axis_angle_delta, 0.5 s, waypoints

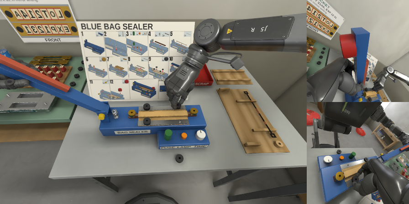R 450 -116 86, -1 -1 -100, -61 79 0, 9, tips 16 31 124, 15 64 125, 7 45 62, -10 43 56, -22 42 51. L 432 269 242, -3 -99 -17, -100 3 0, 16, tips 14 -24 124, 15 -66 126, 6 -45 62, -10 -43 55, -22 -41 51. Base. Head -4 40. Camera 166 -4 446, 63 -6 -77, -7 -100 1

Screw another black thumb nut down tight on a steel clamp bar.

right position: 0.0 0.0 0.1; rotation: 0.01 -0.01 -1.00 53.3; gripper: 0.0; thumb: 0.2 0.9 -0.3; index: 0.1 -1.2 -0.3; middle: 0.0 0.0 0.0; ring: 0.0 0.0 0.0; little: 0.1 -0.1 0.1
left position: 0.0 0.0 0.1; rotation: 0.84 0.48 -0.25 0.6; gripper: 0.1; thumb: 0.2 -1.5 -0.4; index: 0.2 1.5 -0.4; middle: 0.0 0.0 0.0; ring: 0.0 0.0 0.0; little: 0.1 0.1 0.1
base: 0.0 0.0 0.0
head: 0.3 -0.1
